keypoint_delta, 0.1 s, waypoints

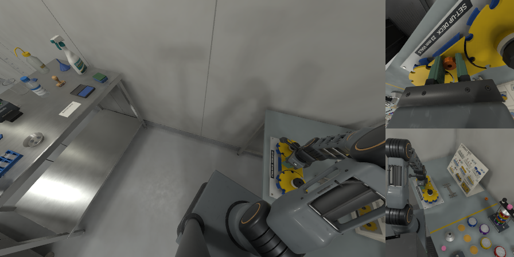R 502 671 197, 0 100 0, 75 0 66, 26. Base. Camera 1600, 0 86 52, 100 0 0

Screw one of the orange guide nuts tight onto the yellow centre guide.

R500500500500501524500501476 B500500499
